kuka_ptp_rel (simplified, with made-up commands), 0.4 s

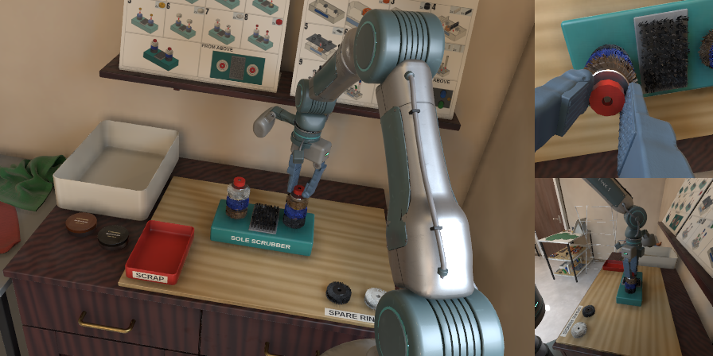R joints -12 40 91 3 46 42, 631 141 174, 4 4 -100, 52 85 6, 27. Torso joints 329. Camera -409 270 855, 84 -5 -54, 1 -99 11

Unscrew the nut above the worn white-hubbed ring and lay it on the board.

PTP_REL {A1 0.02, A2 0.11, A3 -0.23, A4 0.67, A5 1.16, A6 -17.55}
GRIP(0.0)
